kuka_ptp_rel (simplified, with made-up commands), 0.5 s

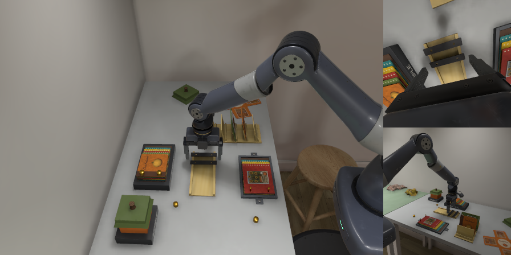R joints 17 61 66 0 53 68, 594 -159 51, 0 0 -100, -100 -9 0, 105. Torso joints 521. Base. Camera 475 604 869, 15 -74 -66, -99 -16 -5

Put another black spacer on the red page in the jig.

PTP_REL {A1 -0.03, A2 1.68, A3 -0.41, A4 0.00, A5 -1.26, A6 0.03}
